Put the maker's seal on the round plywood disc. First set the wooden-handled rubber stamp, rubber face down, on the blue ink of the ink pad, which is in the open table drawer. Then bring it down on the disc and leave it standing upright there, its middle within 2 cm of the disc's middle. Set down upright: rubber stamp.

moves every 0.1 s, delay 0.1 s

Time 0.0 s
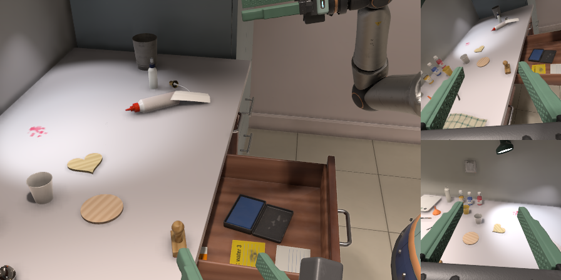C534 R513570464402517505506506600080e590625486 L503598340473526593594529519080e559640269

hold
R499501500
R497503499500500499500
R492508497500499498500
R486513494499498497500e497504498
R481519491499497496500e495505496
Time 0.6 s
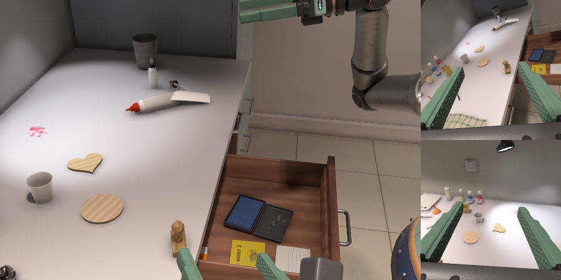C534 R512572464402518505506506600080e590626486 L503598340473526593594529519080e559640269

R478524489500496495500e496506495
R476531485500496493500e496507495
R473537481500495492500e495507495
R473541477500494492500e495508494
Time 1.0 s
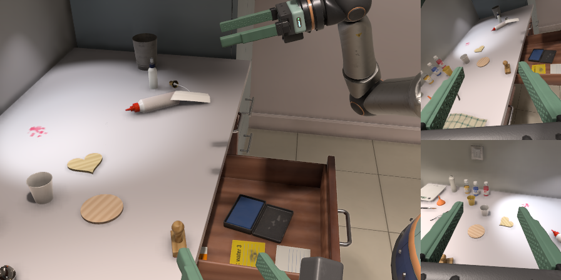C534 R502583459404527500501506600080e588628484 L503598340473526593594529519080e559640269

R474546474500494492500e495509493
R476550470501493492500
R480552468502492491500
R484554465502492491500e496509493
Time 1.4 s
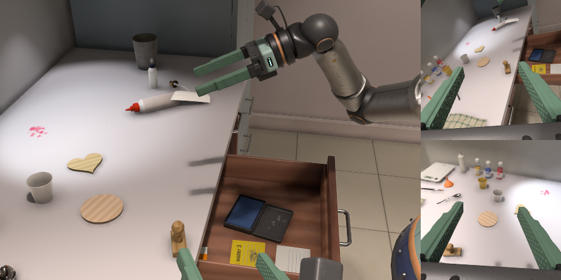C534 R491603448408538491493505600080e586632482 L503598340473526593594529519080e559640269

R488554463502492492500e497509493
R493551463503492493500e497508493
R497548465503492493500e497507494
R501543468502492494500e498507494
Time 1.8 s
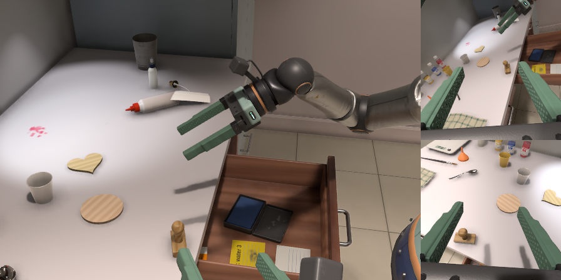C534 R485627432415550483481502598080e584636478 L503598340473526593594529519080e559640269

R503537472502493495500e499506495
R505531476502494496500e499505496
R505523481502495497500e499503497
R504516487501496498500e500502498
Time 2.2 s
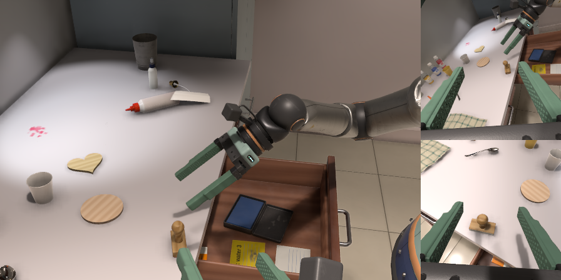C534 R486644419421557476471501596080e583639476 L503598340473526593594529519080e559640269

R502507494e500501499
R501503499
R500500500
hold
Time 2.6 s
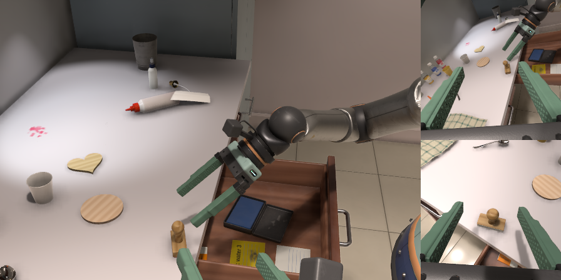C534 R487648416423559474468500595080e584640475 L503598340473526593594529519080e559640269

hold
R497506500500500500478
R493512499
R489519498
R487524497
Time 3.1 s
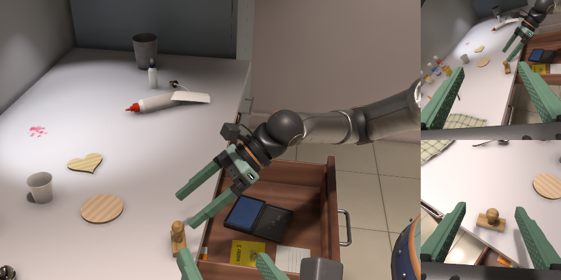C534 R486651416423559474468500595068e583641474 L503598340473526593594529519080e558640269

R488524497
R490520498
R492514499
R495509499
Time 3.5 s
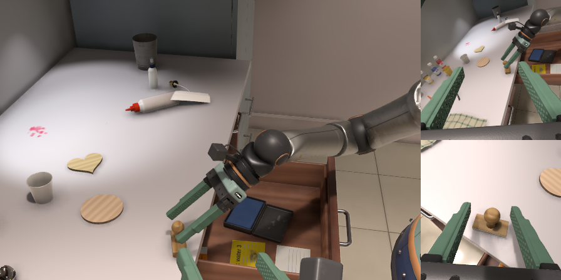C534 R481661415423559474468500595058e583644470 L503598340473526593594529519080e558640269

R498504500
hold
R500500500
hold
R500500500500500500460
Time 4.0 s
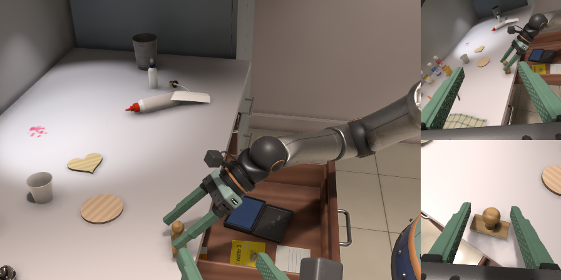C534 R479663415423559474468500595058e583645469 L503598340473526593594529519080e559640269

R500500500500500500460
R500500500500500500460
R500500500500500500460
R500500500500500500462
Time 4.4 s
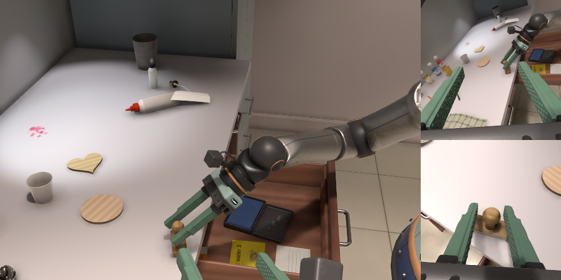C534 R479663415423559474468500595033e583645469 L503598340473526593594529519080e559640269

hold
hold
hold
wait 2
R501493501
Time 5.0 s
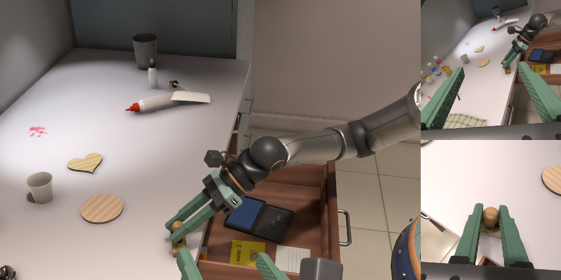C534 R479663415423559474468500595023e583645469 L503598340473526593594529519080e558640269

R503486504
R508480512500501500500
R515479523500503500500
R523485535500506500500
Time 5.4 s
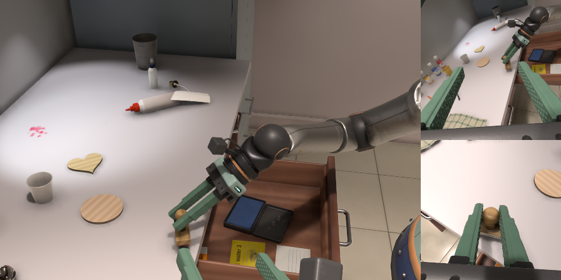C534 R482657418423559475469500595023e583643472 L503598340473526593594529519080e558640269

R528492542500508500500e537473529
R528497544500509500500
R527500543500509500500
R527502543500509500500e545484507
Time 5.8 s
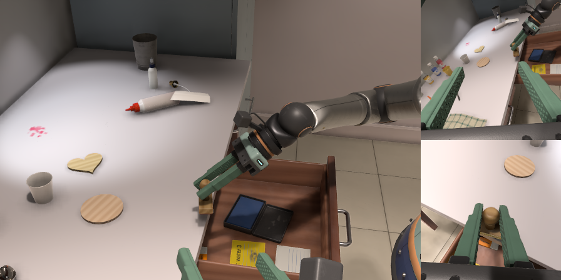C534 R494653436420558484480500598023e598632484 L503598340473526593594529519080e559640269

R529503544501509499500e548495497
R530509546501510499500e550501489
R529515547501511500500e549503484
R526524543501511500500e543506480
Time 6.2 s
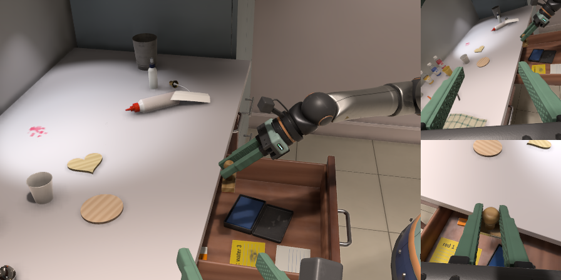C534 R506656455419559494493501600023e619627484 L503598340473526593594529519080e559640269

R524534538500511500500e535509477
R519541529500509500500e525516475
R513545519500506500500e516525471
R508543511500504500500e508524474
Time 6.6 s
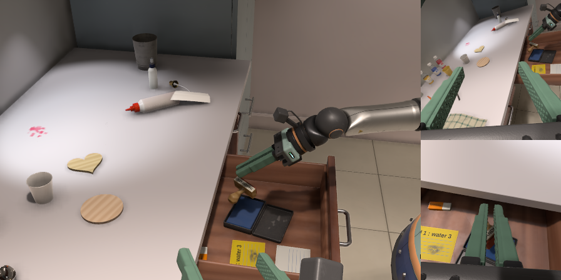C534 R515671469419559505507500600004e634631475 L503598340473526593594529519080e559640269

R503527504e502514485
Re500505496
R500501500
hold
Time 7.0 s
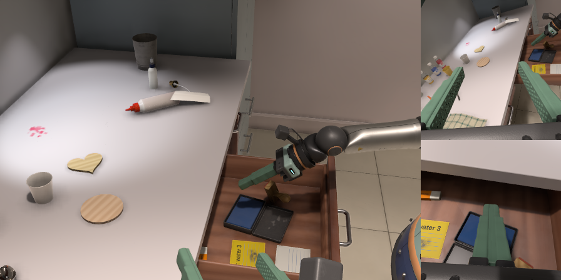C534 R516681471419558507509500600000e637638468 L503598340473526593594529519080e559640269

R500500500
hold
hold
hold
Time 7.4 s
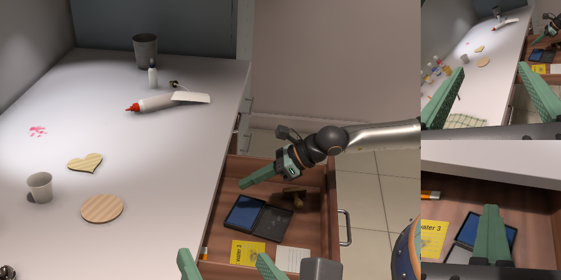C534 R516681471419559507509500600000e637638468 L503598340473526593594529519080e558640269

R501498500501499499540
R502497500502497498500
R503497499504495495500
R504498499506493493500
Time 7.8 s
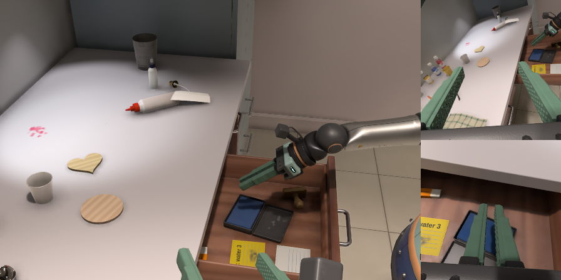C534 R517680471420560506506498600015e636636470 L503598340473526593594529519080e558640269

R506499500507491492500
R507499500508490491500e494480518
R508500500509489490500e493484514
R510501500509489489500e493484514
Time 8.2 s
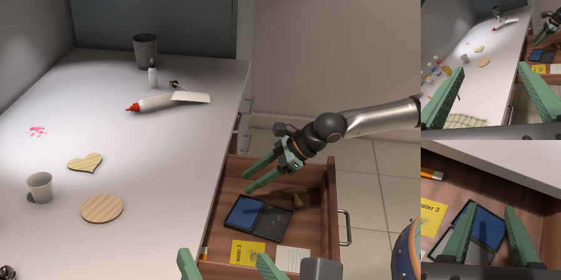C534 R520679471428570503491486599040e634628477 L503598340473526593594529519080e559640269

R511501501508490489500e493486512
R511501501509489489500e494491508
R511502501509489490500e495494505
R512502501509489490500e495496504
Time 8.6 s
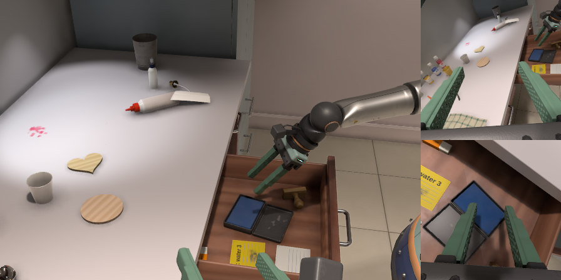C534 R524680472440580503472476593040e631622482 L503598340473526593594529519080e558640269

R513502502509489489500e494494506
R513502502509489489500e494493507
R514503502509490490500e494494505
R514503502508490490500e494495504
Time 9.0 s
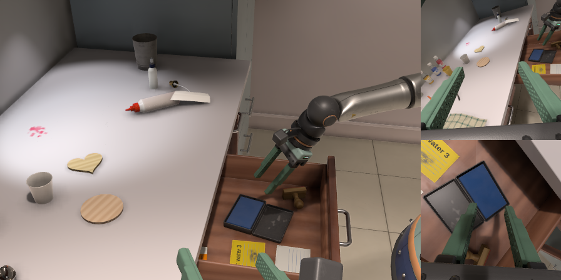C534 R530681472453588506453469583040e629620485 L503598340473526593594529519080e558640269

R514503502508489489500e494497504
R514504503509489489500e493498504
R514504503509489490500e493494505
R514503503509489490500e491490507
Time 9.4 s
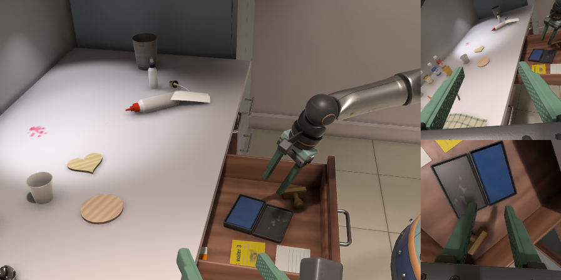C534 R536682474465593511436468570040e626618486 L503598340473526593594529519080e558640269

R514503502509490489500e489488509
R514504502509490489500e490494506
R514504503509489490500e491497503
R513504503508489490500e489493505
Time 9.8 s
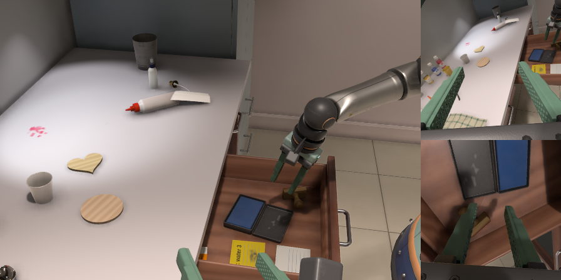C534 R543684475478595520421471554040e622615489 L503598340473526593594529519080e558640269

R513504502508489489500e485488508
R512504502509489489500e481486509
R511504502509489490500
R510504502508490490500
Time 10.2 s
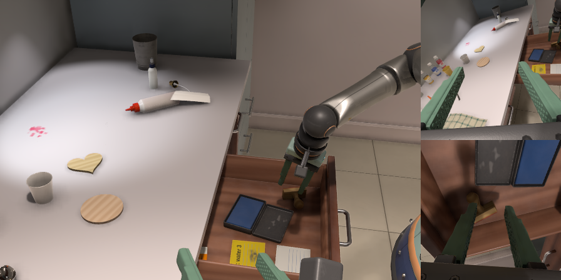C534 R548685476489595530409478536040e616610492 L503598340473526593594529519080e558640269

R509504502507491490500
R508503502507491491500e477488504
R507503502507491492500e489507499
R506503502507491492500e498521496
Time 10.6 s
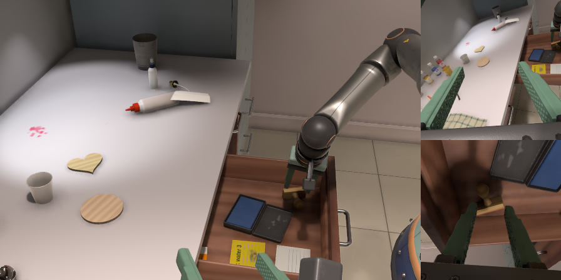C534 R552686478497591541403488520040e605603495 L503598340473526593594529519080e558640269

R506505501507491491500e498524495
R505505501506492492500e499521495
R504504501504494495500e501516495
R503505500503496497500e502513496
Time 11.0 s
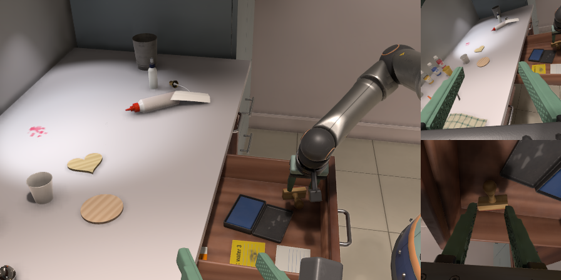C534 R554688479502587550400498508040e604612493 L503598340473526593594529519080e558640269

R502504500
hold
R500500500500500499500
hold
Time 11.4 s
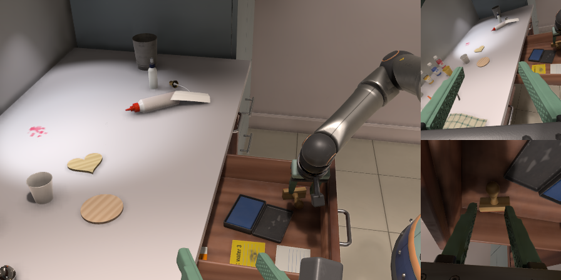C534 R555689479502586552400500505040e605615492 L503598340473526593594529519080e558640269

hold
hold
R500506501
R500512501
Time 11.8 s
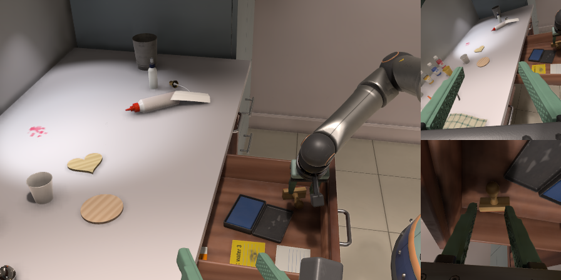C534 R555690479503586552400500505040e605616492 L503598340473526593594529519080e558640269

R500518501500499500500
R499520501
R499519501
R500515501
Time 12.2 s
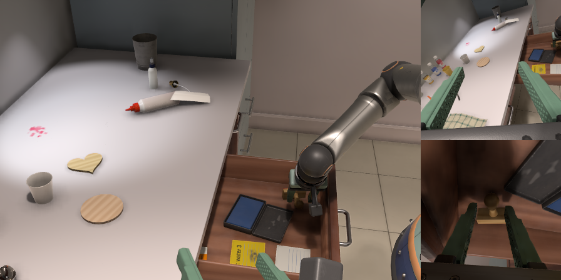C534 R555697479503586552400501504040e606620490 L503598340473526593594529519080e558640269

R500512501
R500508501
R500504500
hold
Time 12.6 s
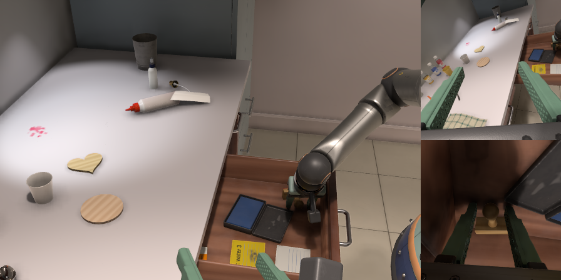C534 R555702480503586552400501504040e606624488 L503598340473526593594529519080e558640269

hold
R500500500500500501460
hold
R500500500500500500500
hold
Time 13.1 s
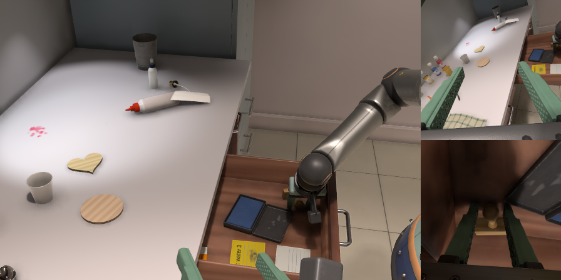C534 R555702480502586552400500504031e606624488 L503598340473526593594529519080e558640269

hold
hold
hold
hold
Re504503498
